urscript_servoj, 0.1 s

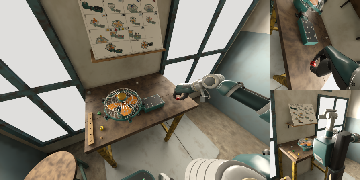R joints 101 105 -105 110 102 -54 -47, 362 -447 52, 16 -16 -97, 74 67 1, 7, tips 16 31 124, 16 60 125, 7 45 63, -10 42 56, -22 42 51. Torso joints 562. Base. Head -21 43. Camera 68 -35 498, 71 -26 -66, -36 -93 -2
servoj([1.7706, 1.8409, -1.8283, 1.9142, 1.7810, -0.9371, -0.8204])
rq_move(238)
set_thumb([0.016, 0.031, 0.124])
set_index([0.016, 0.060, 0.125])
set_middle([0.007, 0.045, 0.063])
set_ring([-0.010, 0.042, 0.056])
set_little([-0.022, 0.042, 0.051])
set_torso([0.562])
set_base([0.000, 0.000, 0.0000])
set_head([-0.3638, 0.7587])

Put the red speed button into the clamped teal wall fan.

servoj([1.7638, 1.7603, -1.8247, 1.7703, 1.9539, -1.0614, -0.8357])
rq_move(255)
set_thumb([0.018, 0.044, 0.120])
set_index([0.018, 0.049, 0.121])
set_ring([-0.011, 0.043, 0.056])
